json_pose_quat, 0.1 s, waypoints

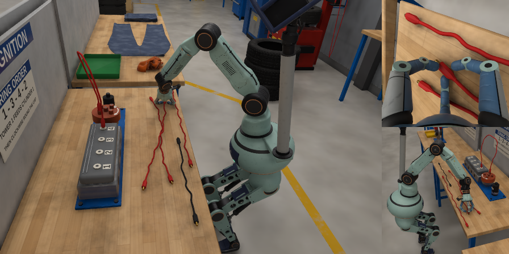R 360 -379 8, -10 -59 -80, 13 79 -60, 27, tips 0 -22 132, 19 10 133, -19 10 132. Base. Camera 514 1176 834, -17 -82 -54, -98 16 6
{"arm": {"position": [0.360, -0.379, 0.008], "rotation": [0.028, -0.076, -0.947, 0.312], "gripper": 0.027, "thumb": [0.000, -0.022, 0.132], "index": [0.019, 0.010, 0.133], "middle": [-0.019, 0.010, 0.132]}, "base": [0.000, 0.000, 0.000]}

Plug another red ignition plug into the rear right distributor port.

{"arm": {"position": [0.361, -0.378, 0.005], "rotation": [0.029, -0.075, -0.946, 0.313], "gripper": 0.019, "thumb": [0.000, -0.018, 0.132], "index": [0.014, 0.008, 0.133], "middle": [-0.016, 0.009, 0.132]}}
